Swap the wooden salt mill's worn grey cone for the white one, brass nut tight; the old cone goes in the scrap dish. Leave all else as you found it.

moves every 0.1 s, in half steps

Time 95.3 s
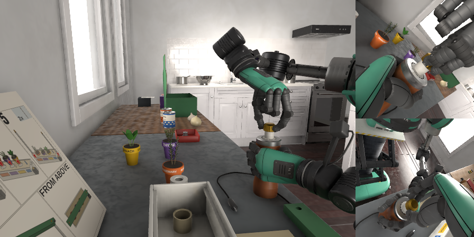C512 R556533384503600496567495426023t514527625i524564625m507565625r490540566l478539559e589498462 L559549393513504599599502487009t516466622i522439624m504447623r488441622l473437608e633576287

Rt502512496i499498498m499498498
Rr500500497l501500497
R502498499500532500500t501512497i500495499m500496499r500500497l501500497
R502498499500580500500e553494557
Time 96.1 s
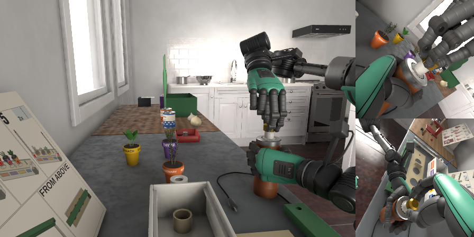C512 R557533384500600496484496401020t514529623i524564624m506565624r490541559l479540553e605495477 L559549393513504599599502487009t516466622i522439624m504447623r488441622l473437608e634575286

R501498497497600502500t502512497
R501498497497598502500
R501498497499598503500i499495499r500501499l500501499
R499498498498602501500e477456474
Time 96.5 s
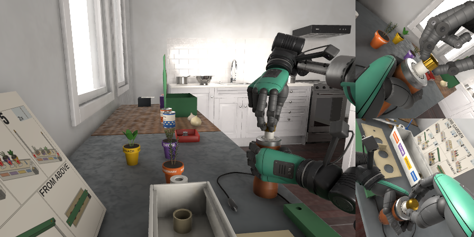C512 R557533383497600496425496434020t514530623i524564625m506565625r490541557l478541552e610493479 L559549393513504599599502487009t516466622i522439624m504447623r488441622l473437608e633575286

R501498497498608501500
R501498497498614501500m500494498r499501499l500501499
R500498496500620500500e420434403
R498498497500624500500
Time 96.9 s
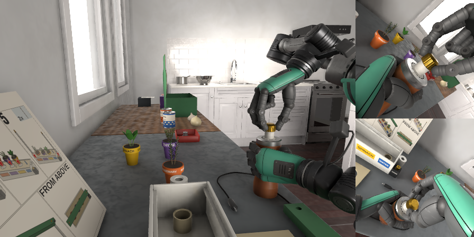C512 R557533383496600499400496508020t514530623i524564625m506565625r490542556l478542551e598481466 L559549393513504599599502487009t517466622i522439624m504447623r488441622l473437608e634575286

R500500496502626499500e437428370
R502500496503612501500t501507499i499496499m500496499e470416373
R503498498503568501500t500502500i500499500m500499500e497434418
R502498499502510499500t500499500i500501500m500501500e513468478
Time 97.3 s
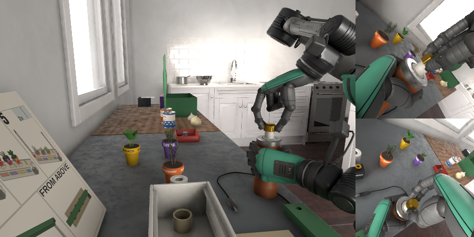C512 R557533383496600503431495572021t514530624i524565625m506566625r489542556l478542551e591467444 L559549393513504599599502487009t517466622i522439624m504447623r488441622l473437608e634576287

R499500503502444499500t500498500
R500500504502398499500t500497500i500501500m500501500e545526597
R500498504502378499500t500497500i500502500m500502500
R500498504503376501500t500497500i500503500m500503500
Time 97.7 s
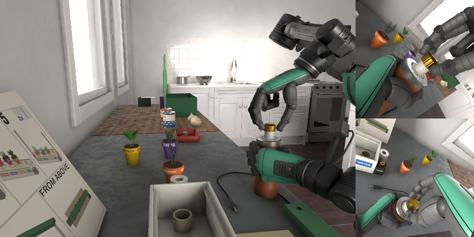C512 R557533383496600500403496522026t514527624i524567625m506568625r489542556l478542551e599471460 L559549393513504599599501487009t517466622i522439624m504447623r488441622l473437608e634576287

R499500503503382501500t500497500i500503500r500500501l500499501e566576605
R499502503503388501500r500500503l501498504
R499500503502396499500t501498500i500502500r500499503l501497504
R498502504499402498500r500498506l501499505
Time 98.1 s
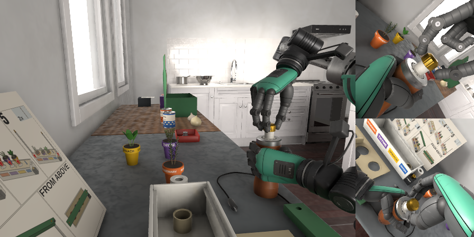C512 R557533383496600498416496445031t514524624i524570625m506571625r490542558l478540554e610485477 L559549393513504599599501487009t517466622i522439624m504447623r488441622l473437608e634575287

R497500502499404498500t501498501r500500504
R497500502499406498500r500500504l500500502 Li499506499l500502500
R497500499499406498500l500500502e467536492
R497500499499400498500r500500502
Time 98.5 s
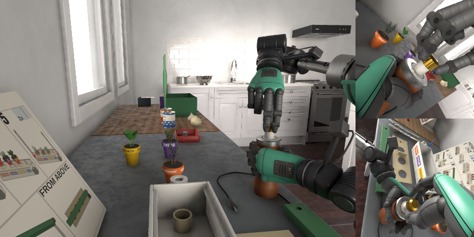C512 R557533384498600496468495405033t515522625i524571625m506571625r490541563l478539557e609493478 L559549393513504599599501487009t517466622i522438624m504447623r488441622l474437608e634576287

R498502501501386497500r500500502l501500502
R496498500500376500500
R497500499500372500500
R499500498499400498500t500507500i500494500m500495500r500499501
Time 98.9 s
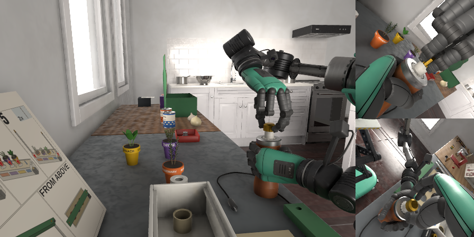C512 R556533384501600495539495408034t515522625i524571625m506571625r490541565l479539559e593497467 L559549393513504599599501487009t517466622i522438624m504447623r488441622l474437608e634576287

R499500498501448497500t500512500i500489500m500489500
Rt500505499i499498500m500498500
R501500502t500508497i499499499m500499499r500500498l500500498
Rt501513495i499498498m500498497r500500497
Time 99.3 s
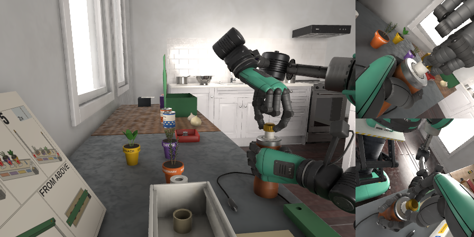C512 R556533384504600495567494426023t516527625i523565625m506566625r490540566l479539559e589498462 L559549393513504599599502487009t517466622i522438624m504447623r488441622l474437608e634576287

Rt501514496m500496498l501500497
Rt501514497i500495499m500495499r500500497
R502498499501526502500t500513497m500495499r500500497l501501498
R502498499501574502500l500500498e552490555
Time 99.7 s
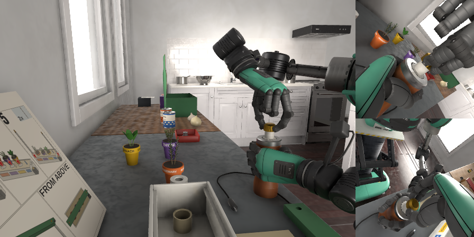C512 R556533384503600496563495422020t516529624i524563625m506565625r490540562l479540556e590498463 L559549393512504599599502487009t517466622i522438624m504447623r488441622l474437608e634576287

R502500499500612500500i499497499r500500497l500500498
R503500501498626501500t501513496l500500498 Lt499485496
R502500499498620501500r500501497l500501498
R501500497498608501500l500501498e558488538
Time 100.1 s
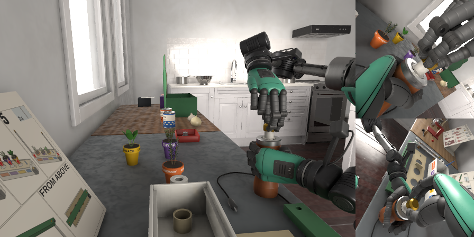C512 R557533384499600496486496401020t515530624i523564625m506565625r490540559l478540553e605496477 L559549393513504599599501487009t517467622i522438624m504447623r488441622l474437608e634576287

R498500497498600501500
R498498497498598501500r500501498l500501499
R499498498497598502500e500474493
R499498498498600501500
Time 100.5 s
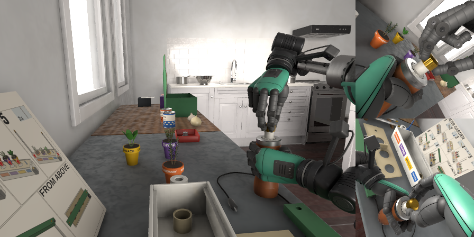C512 R557533383497600496432495427020t515530624i523564625m506566625r490541557l478541552e610492479 L559549393513504599599501487009t517467622i521438624m504447623r488441622l474437608e634575286

R498498497498608501500i499496499m500494498r500502499l500500499e454448455
R498498497498614501500
R498498497498620501500e423432404
R498498497499624498500e421432382
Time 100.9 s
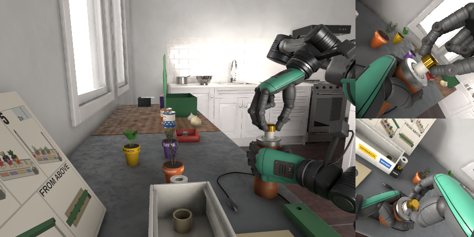C512 R557533383495600499400496505020t515531624i523564625m507566625r490543556l478541551e599481467 L559549393513504599599501487009t516467623i521438624m504447623r488441622l474437608e634576287

R498498497501628497500e435428369
R500498496502616499500t502508498i500497499m499495498e466420374
R501498497503572501500t500502500i500499500m500498500e490440415
R502498499502518499500t500499500i500501500m500501500
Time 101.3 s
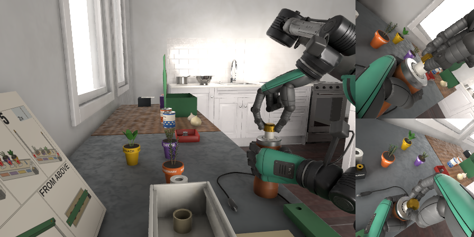C512 R556533383496600502430495571021t515531624i524565625m506567625r490543556l478541551e591467445 L559549393513504599599502487009t516467623i521438624m504447623r488441622l474437608e634576287

R502498503503452498500t500498500
R500500504503404498500t500498500i500502500m500501500e540526593
R500500504502380499500t500497500i500502500m500502500
R500500504502376499500t500497500i500503500m500503500e568566625
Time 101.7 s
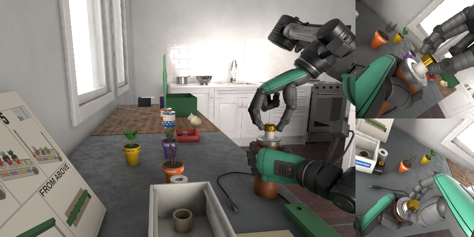C512 R557533383496600501403496525025t515528624i524567625m506569626r490543556l478541551e597472459 L559549393513504599599501487009t516467623i521438624m504447623r488441622l474437608e634576287

R499498505503380501500t500496500r500499501l500500501
R498500504501386502500i500502500r500498504l501499503
R499502503500394500500t500497500l501497504
R497500502499402498500i500501500r500498506l500499504e532544534
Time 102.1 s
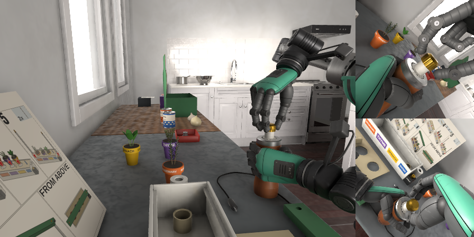C512 R557533383496600498416495446031t515524624i523570625m506571626r490541559l478540553e609487477 L559549393513504599599501487009t516467623i521438624m504447623r488441622l474437608e634575287

R497500502499406498500r500500504l500499503
R496500500499406498500r500500504
R496498500499404498500r500500503l501500502e466542490 Le499500498
R497498499501396497500e442552474
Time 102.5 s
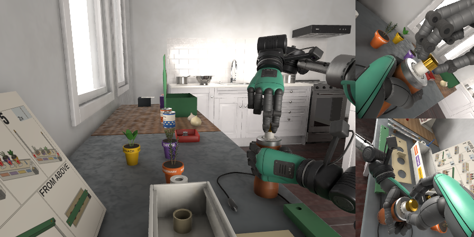C512 R557533383498600495459495409033t515523624i523570625m506571626r490541563l478539556e608493478 L559549393513504599599501487009t516467623i521438624m504447623r488441622l474437608e634576287

R498502501501384497500r500500502l501500502
R498500501499376498500r500500501l500500502
R497498499499372498500e415506421
R499498498500400500500t500504501i500496501m500494500l500500501
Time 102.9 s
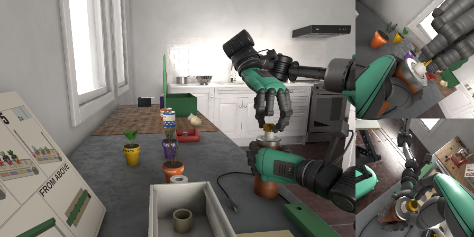C512 R556533384502600495549495413033t515523624i523570625m506571626r490541566l479539559e593499467 L559549393513504599599501487009t516467623i521438624m504447623r488441622l474437608e634576287

R499498498502448499500t500510501i500490501m500488500
R500500500502484499500t500506500i500494500m500495500
Rt500504499i500499499m500500499
Rt501509496i499500498m500499497r500500497l500500498
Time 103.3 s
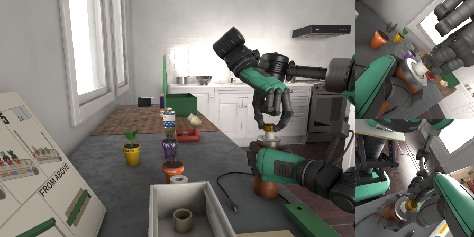C512 R556533384503600495568494427023t515527625i524564626m506565626r490541566l479539559e588499462 L559549393513504599599501487009t516467623i521438624m504447623r488441622l474437608e634576287

Rt501513496i499497498m500496497l501500497
Rt501511497
R500498500500528500500t501511497r500500497l501501497
R502498499500576500500t501512497i500495499m499495499e549496554
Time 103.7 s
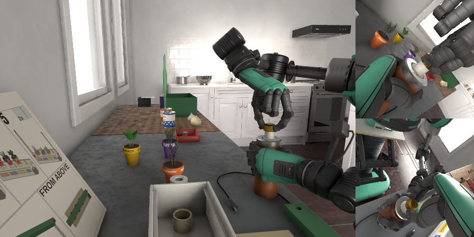C512 R556533383503600496563495423021t515529624i523564624m507565624r490541562l479539556e589499463 L559549393513504599599502487009t516467623i521438624m504447623r488441622l474437608e634576287

R503500501500612500500t500510497i500496499r500500497l500500498
R503500501498624501500r500500497l500500498e587488574
R502500499498622501500t501512497i499496499l500500498
R501498497498612501500t502512497r499501497l500501498
